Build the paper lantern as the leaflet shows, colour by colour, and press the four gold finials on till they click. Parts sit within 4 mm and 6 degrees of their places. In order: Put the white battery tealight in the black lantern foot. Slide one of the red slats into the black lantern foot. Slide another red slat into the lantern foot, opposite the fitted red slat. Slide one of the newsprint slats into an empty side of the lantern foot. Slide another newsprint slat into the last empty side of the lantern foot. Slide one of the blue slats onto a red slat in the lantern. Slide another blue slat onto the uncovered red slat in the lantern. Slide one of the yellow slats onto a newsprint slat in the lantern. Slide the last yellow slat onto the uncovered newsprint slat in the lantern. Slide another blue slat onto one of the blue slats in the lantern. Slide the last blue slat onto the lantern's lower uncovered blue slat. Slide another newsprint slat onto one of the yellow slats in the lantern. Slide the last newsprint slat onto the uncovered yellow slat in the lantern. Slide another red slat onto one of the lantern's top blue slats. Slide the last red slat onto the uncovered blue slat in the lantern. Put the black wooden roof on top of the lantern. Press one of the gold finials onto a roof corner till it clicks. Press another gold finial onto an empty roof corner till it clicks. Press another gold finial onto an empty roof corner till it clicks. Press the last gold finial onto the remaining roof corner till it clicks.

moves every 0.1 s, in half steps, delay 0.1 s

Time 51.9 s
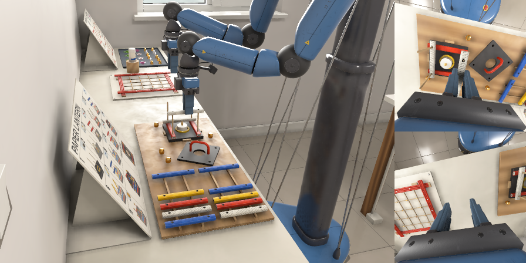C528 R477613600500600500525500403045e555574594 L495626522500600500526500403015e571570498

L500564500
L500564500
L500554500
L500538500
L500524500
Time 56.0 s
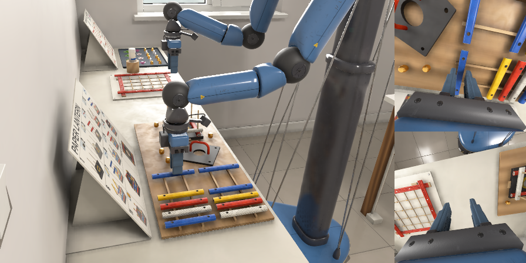C528 R478613600500600500525500403045e555574594 L488644463500600500525500403022e564567479

L500512500
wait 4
L500500500500500500488
hold
hold
hold
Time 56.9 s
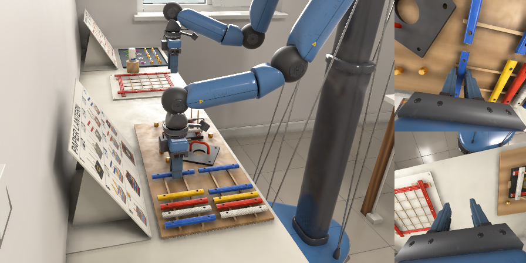C528 R477613600500600500525500403045e555574594 L487647463500600500526500403022e562567479

hold
hold
hold
hold
L500494500500502500500
L500484500500506500494
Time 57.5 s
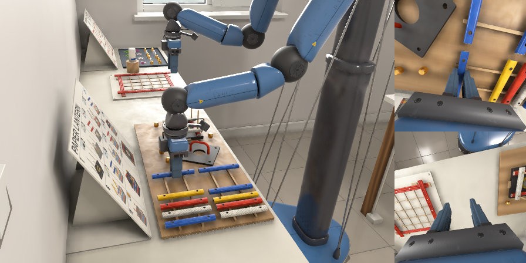C528 R477613600500600500525500403045e555574594 L487647463500600500526500403015e562567479

L501474503500514500500
L501466507500524500500
L500464511498532499500
L498464516498536499500
L497466523500536500500
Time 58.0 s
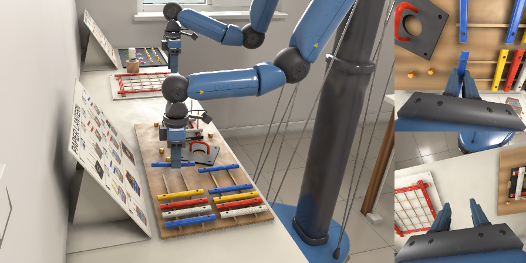C528 R478613600500600500525500403045e555574594 L487639465500600500505500400015e565568480

L496470526500536500500
L497472529500536500500
L497474533501538498500
L497476535501538498500
L495478539500536500500
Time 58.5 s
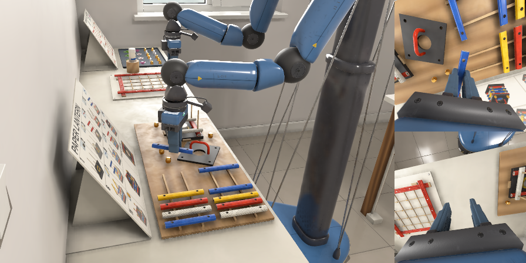C528 R477613600500600500525500403045e555574594 L486632472500600500473500404015e565569483

L494480543500536500500
L494480547502536501500
L494480552502536501500
L495484554500536500500
L492484557500536500500
